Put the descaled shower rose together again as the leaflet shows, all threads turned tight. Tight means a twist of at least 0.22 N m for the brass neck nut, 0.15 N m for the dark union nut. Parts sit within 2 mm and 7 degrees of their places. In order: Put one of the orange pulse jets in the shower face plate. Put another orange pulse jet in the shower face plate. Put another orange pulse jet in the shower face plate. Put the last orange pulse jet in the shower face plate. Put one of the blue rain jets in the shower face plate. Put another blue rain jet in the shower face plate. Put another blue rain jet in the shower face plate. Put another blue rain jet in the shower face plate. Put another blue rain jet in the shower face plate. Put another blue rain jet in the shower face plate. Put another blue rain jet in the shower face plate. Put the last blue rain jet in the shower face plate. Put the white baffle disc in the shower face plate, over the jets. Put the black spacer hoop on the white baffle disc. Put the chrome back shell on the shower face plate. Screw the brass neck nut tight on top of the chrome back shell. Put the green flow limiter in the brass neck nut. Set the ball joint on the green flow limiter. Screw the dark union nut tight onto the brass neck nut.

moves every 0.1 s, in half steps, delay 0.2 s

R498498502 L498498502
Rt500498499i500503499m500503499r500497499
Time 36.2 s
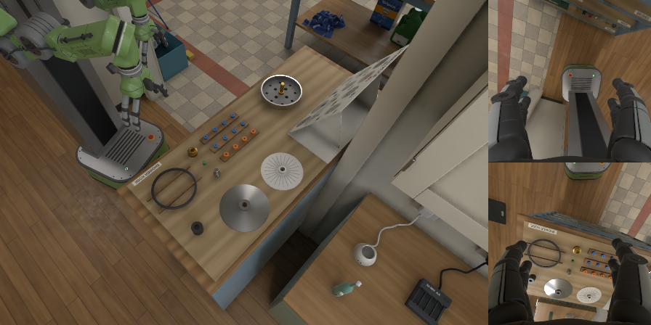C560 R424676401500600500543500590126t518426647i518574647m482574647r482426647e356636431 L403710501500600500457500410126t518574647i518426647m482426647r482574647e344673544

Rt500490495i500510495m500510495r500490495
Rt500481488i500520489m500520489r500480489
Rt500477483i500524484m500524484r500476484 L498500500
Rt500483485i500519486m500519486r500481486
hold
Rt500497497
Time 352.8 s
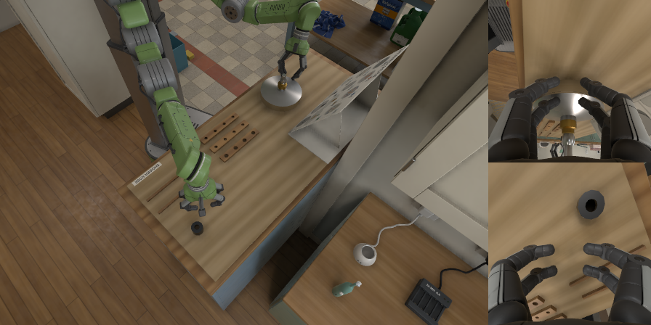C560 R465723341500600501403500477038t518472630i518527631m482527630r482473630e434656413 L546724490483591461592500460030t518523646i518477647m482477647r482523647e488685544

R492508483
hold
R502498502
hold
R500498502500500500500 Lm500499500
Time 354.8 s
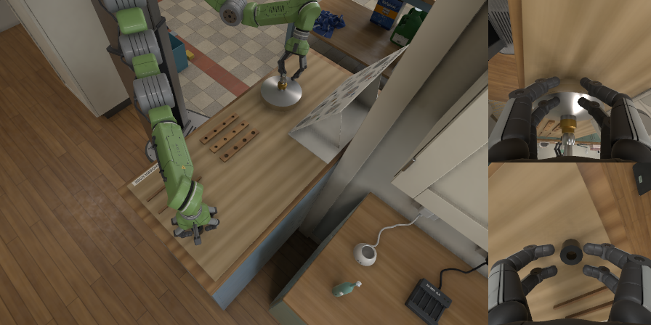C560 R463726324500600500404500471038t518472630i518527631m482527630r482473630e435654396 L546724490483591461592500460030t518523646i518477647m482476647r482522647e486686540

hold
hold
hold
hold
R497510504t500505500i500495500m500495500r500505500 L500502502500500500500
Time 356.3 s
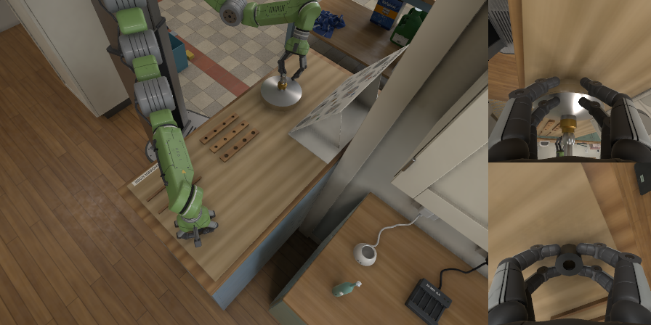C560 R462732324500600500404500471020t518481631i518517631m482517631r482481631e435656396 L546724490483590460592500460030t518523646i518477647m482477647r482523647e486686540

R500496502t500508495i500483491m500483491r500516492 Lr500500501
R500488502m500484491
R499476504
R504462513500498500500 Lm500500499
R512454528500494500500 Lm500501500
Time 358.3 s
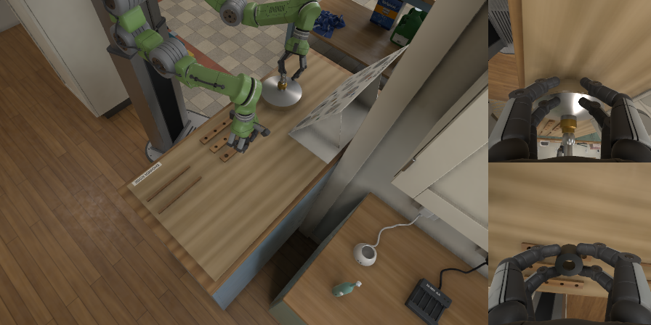C560 R500711397500600499448499415020t518481631i518517631m482517631r482482631e438663441 L546724490483590460592500460030t518523646i518477647m482477646r482523646e486686540

R558480615502462500500e526500530 Le500498500
R558478615502462500500
R558478615502464500500
R556478615502466500500
R556478615502468498500
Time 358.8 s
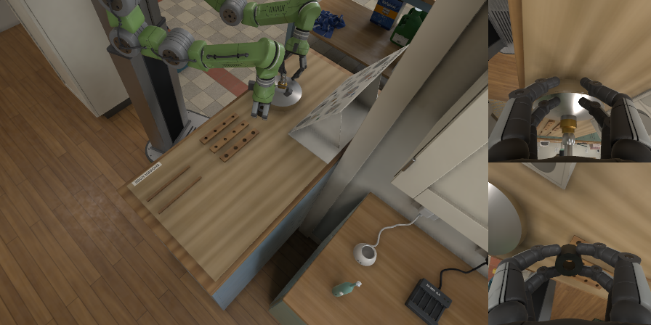C560 R515706427500600499480499402020t518481631i518517631m482517631r482482631e443661450 L546724490483590460592500460030t518523646i518477647m482477646r482523646e486685540

R558478613502470498500 Lm500499500
R557478611502474498500 L498504502
R550480600500478498500e545470535 Lr500500501e500504500
R542484587500482498500
R529496563502488498500 Lm500500501
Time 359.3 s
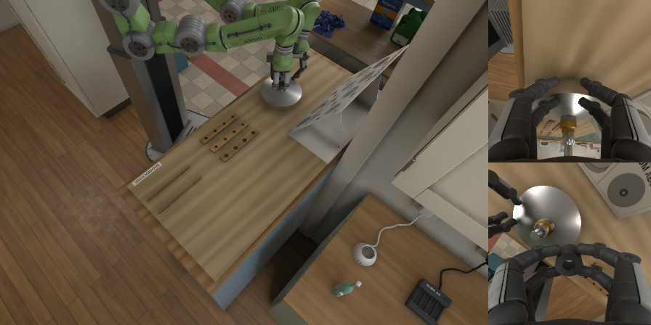C560 R531700457499600500507500400020t518481631i518517631m482517631r482482631e455656460 L546724490483590460592500460030t518523646i518477647m482477646r482523646e486685540

R517506537502494498500
R508506515
R502500502t501509494i500484492m500484491r500517491
Ri500485492r500516491 Lr500501500
hold
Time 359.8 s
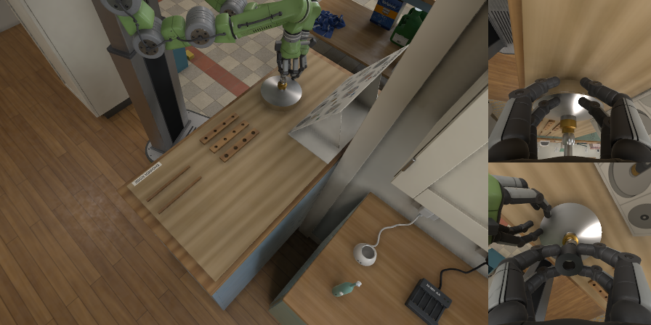C560 R537700469500600500515500401020t518481631i518517631m482517631r482482631e461653465 L546724490483590460592500460030t518523646i518477647m482477647r482523647e486686540

Rt499508496
hold
R498500498
Lr500500499
hold
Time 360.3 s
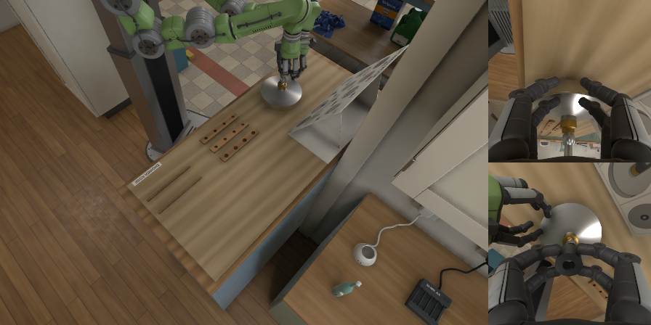C560 R537700469500600500515500401019t518482630i518517631m482517631r482482631e461653465 L546724490483590460592500460030t518523646i518477647m482477647r482523647e486686540

hold
R497510495 Lr500500501
R495520493 L496506499r500500501
R495528495
R496528497500498500500
R496526499
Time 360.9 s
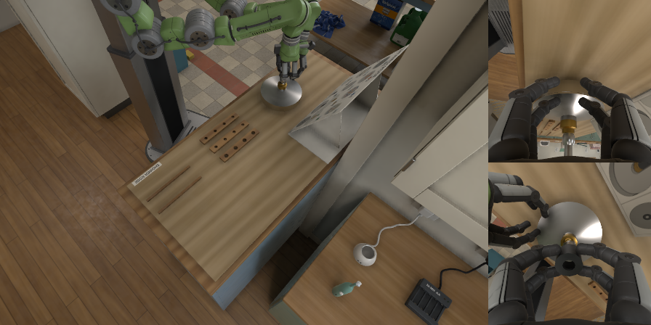C560 R537703468500600500515500401019t518481630i518517631m482517631r482482631e461654465 L546724490483590460592500460030t518523646i518477647m482477647r482523646e486686540

R498518500 Lm500499500
R498516500
R498514498
R498514500 Lm500499501
R498514502
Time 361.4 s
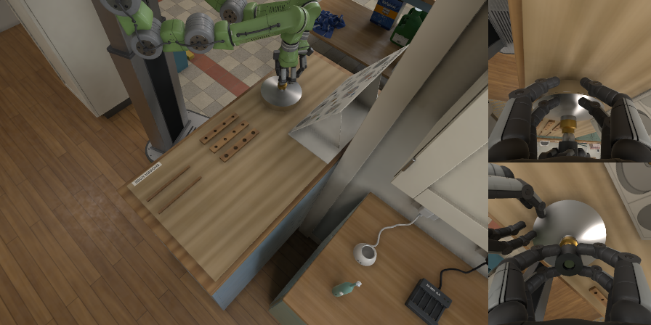C560 R536709468500600500516500401019t518481630i518517631m482517631r482482631e460658465 L546724490483590460592500461030t518523646i518477647m482477646r482523646e486686540

R498512502
R498510500500506500500
R498506500500532500500
R498502498500560500500
R496500497500588500500 Lm500498501
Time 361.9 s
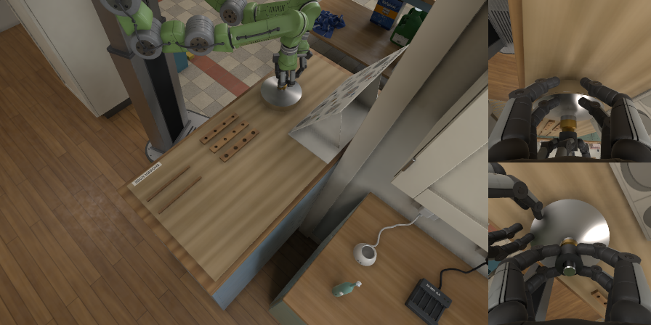C560 R536713468500600500512500401019t518481630i518517631m482517631r482482631e460660465 L546724490483590460592500461030t518523646i518477647m482477646r482523646e486686540

R496500497500606500500t500510494i500483491m500482490r500518490
R496500497498614500500t500512493i500481489m500481488r500520488
R496500499498616500500t500513492i500479488m500479487r500522487
R498500500500616500500
R498500500500616500500
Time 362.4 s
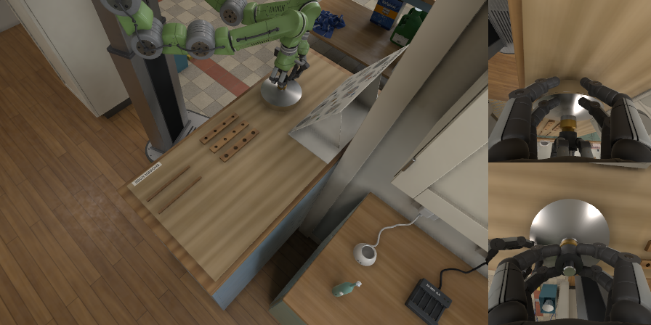C560 R536713468500600500431500428019t518481630i518517631m482517631r482482631e460664465 L546724490483590460592500460030t518523646i518477647m482477646r482523647e486686540

R496500499500616500500
R498500500500616500500
R498500500500616500500
R498500500500616500500
R498500500500614500500
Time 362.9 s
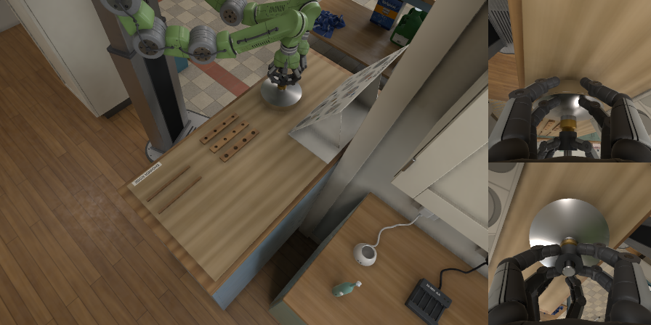C560 R536713469500600500403500525019t518481630i518517631m482517631r482482631e461669465 L546724490483590460592500460030t518523646i518477647m482477646r482523647e486686540

R498500498500614500500 Lm500498502
R498500500500616500500
R498500500500616500500e506508499
R498500498500616500500e502502498
R498500498500616500500
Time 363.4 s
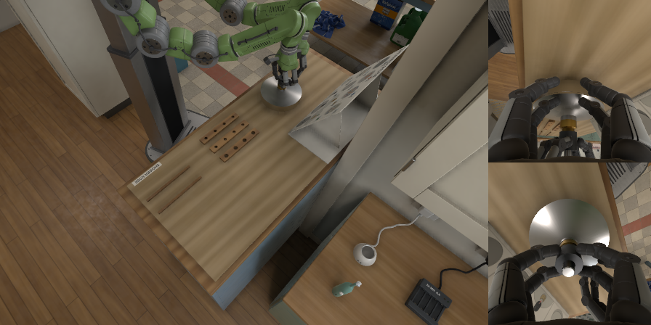C560 R536713469500600500474500596019t518481630i518517631m482517631r482482631e463674465 L546724490483590460592500460030t518523646i518477647m482478647r482523647e486686540

R498500498500616500500e502502498 Lm500497501
R498500498500616500500e500494500 Le498500500
R498500498500616500500
R498500498500616500500e502500500 Le498506500
R498500498500616500500e500500498
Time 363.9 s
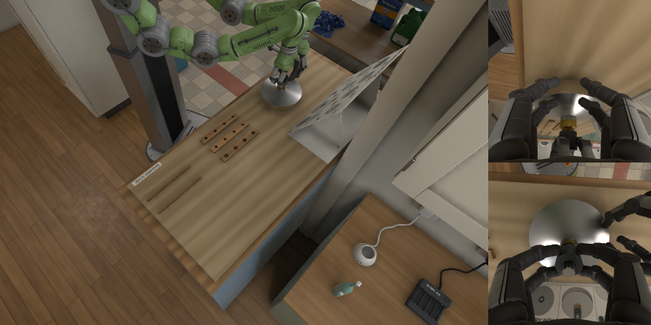C560 R536713469500600500571500570019t518481630i518517631m482517631r482482631e463674465 L546724490483590460592500460030t518523646i518477647m482477647r482523647e486685540

R498500498500614500500
R498500498500604500500 Lm500497501
R498500498500588500500
R498500498500552500500
Re494488501
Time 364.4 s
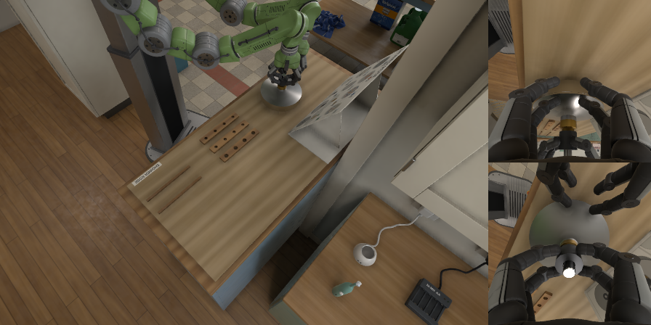C560 R536713469500600500598500479019t518481630i518517631m482517631r482482631e464675465 L546724490483590460592500460030t518523646i518477647m482477647r482523647e486686540

R498500498500502500500
hold
hold
R498498500t500510495i500484492m500483491r500517491
R498496500500494500500t500503498i500494497m500494497r500506497 Lm500496501
R498496500500470500500t500499500i500501500m500501500r500499500
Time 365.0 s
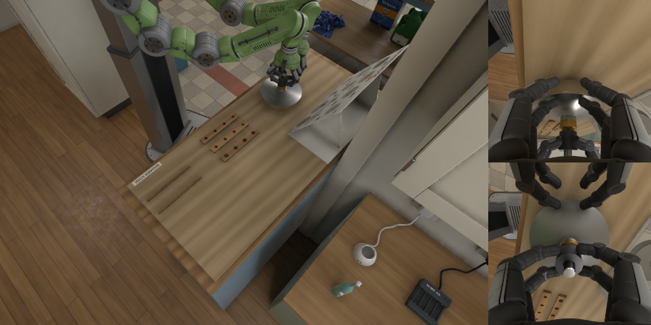C560 R536713469500600500593500464019t518481630i518517631m482517631r482482631e464675465 L546724490483590460592500461030t518523646i518477647m482477647r482523647e486686540

R498496500500440500500t500498500
R496496499500412500500t500498500i500502500m500503500r500498500 Lm500497501
R496498499500392500500t500497500i500503500m500503500r500497500
R498498500500386500500t500495500i500507500m500506500r500495500
R498498500500384500500t500497500i500507499
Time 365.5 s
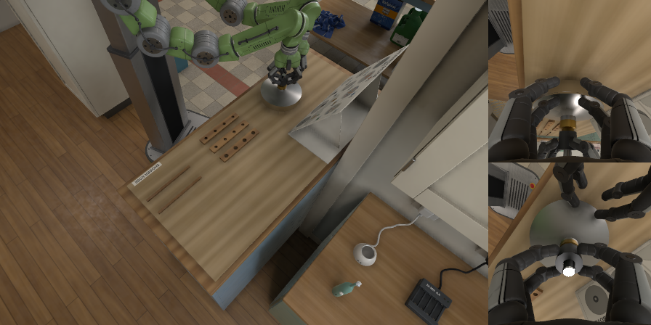C560 R536713469500600500599500513023t518479631i518519632m482519631r482480631e463674465 L546724490483590460592500460030t518523646i518477647m482477646r482523647e486686540

R498500500502384500500i500504499
R498500500502384500500r500499499
R498498498500386500500i500499500
R498498498500386500500
R498498500500384500500
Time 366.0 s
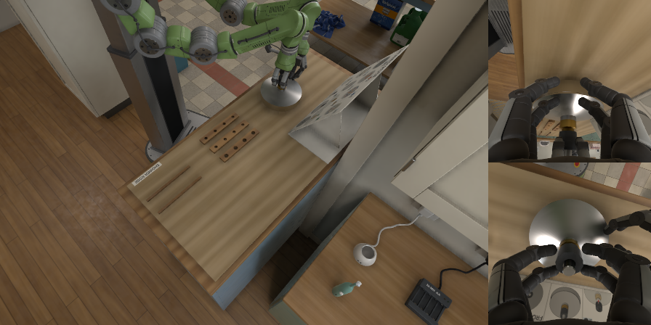C560 R536713469500600500538500593033t518476630i518525631m482524631r482476631e462670465 L546724490483590460592500461030t518523646i518477647m482477646r482523647e486686540

R498498500500384500500 Lr500501500
R498500500500384500500
R498500500500386498500
R498498500500386498500
R498498500500384500500 Lm500497502r500501501
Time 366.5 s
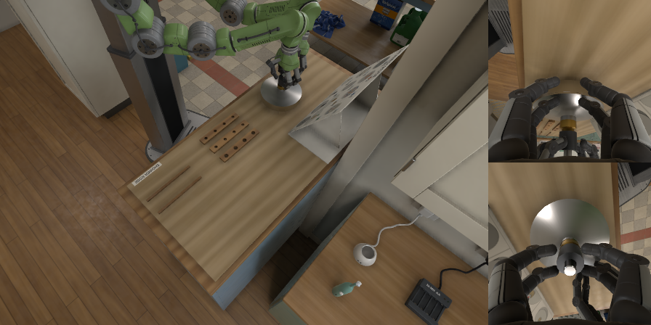C560 R536713468500600500438500578032t518476630i518524631m482524631r482476630e461665465 L546724490483590460592500461030t518523646i518477647m482477646r482523646e486686540

R498500500500384500500
R498500500500384500500
R496498499500384500500
R498498500500384500500
R498500498500384500500
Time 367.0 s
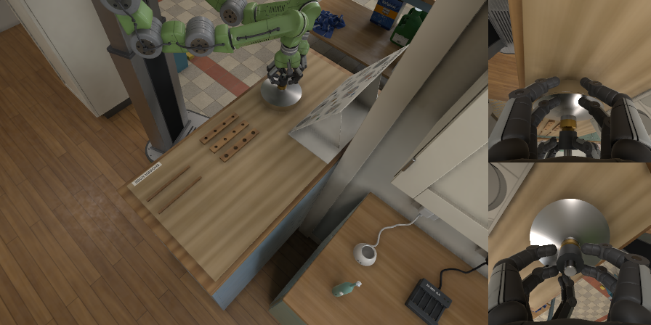C560 R536713469500600500401500485032t518476630i518524631m482524631r482476630e460661465 L546724490483590460592500460030t518523646i518477647m482477647r482523647e486686540

R498500498500386500500
R498498500500386500500
R498498500500386498500e500496500
R498498500502396500500 Lr500501500
R498500500500414500500e504504499
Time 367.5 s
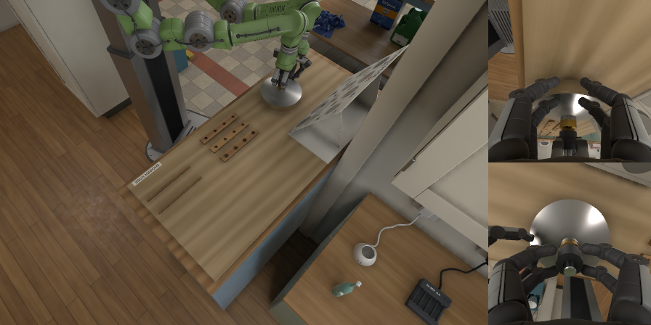C560 R536713469500600499464499407032t518476630i518524631m482524631r482476630e460656465 L546724490483590460592500460030t518523646i518477647m482477647r482523647e486686540

R500498498500448500500 Lm500496501e500498500
R498500500500480500500e502506498
hold
hold
L496506499
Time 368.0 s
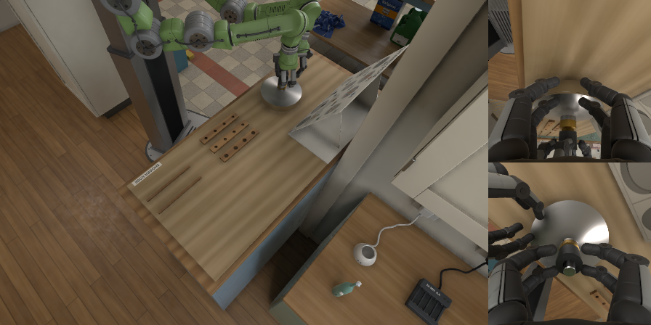C560 R537713469500600500516500401032t518476630i518524631m482524631r482476630e460656465 L546724490483590460592500460030t518523646i518477647m482477647r482523647e486686540

hold
Rt500505500i500495500m500494499r500505500
R496500497 Lm500497501
Ri500495500
R496500499t500503500i500495500m500495500r500505500
R498500500500516500500t500497500i500495500m500495500r500505500
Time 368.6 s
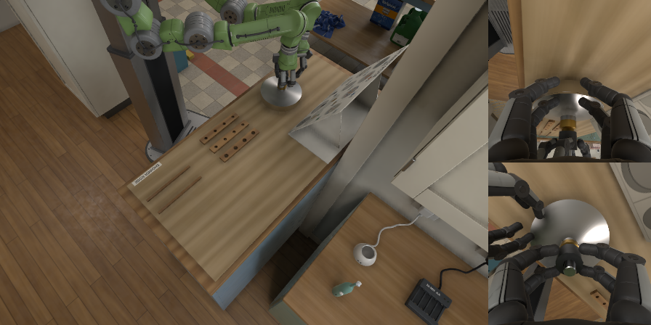C560 R536713468500600500515500401024t518480630i518520631m482519630r482479630e459657465 L546724490483590460592500460030t518523646i518477647m482476647r482523647e486686540

R498500500500546500500i500498500m500495500 Lm500498501
R498500500500576500500t500501499i500496498m500496498r500503498
R498502500500598500500t500509496i500488493m500489493r500511494
R498502500500610500500t500514493i500481488m500482488r500518489
R498500500500616500500t501513493i500480487m500480487r500520488 Lr500500501
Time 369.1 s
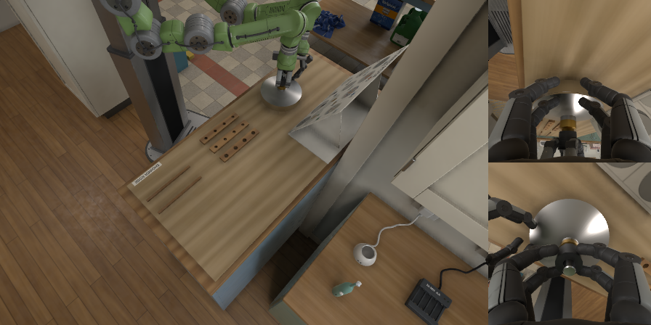C560 R536713468500600500476500403021t518480630i518517631m482516631r482482631e460658465 L546724490483590460592500460030t518523646i518477647m482477646r482523647e486686540

R498500500500616500500
R500500500500616500500
R500500500498616500500t499511494r500521488
R500500498498616500500i500479487 Lr500500499
R500500498500614500500
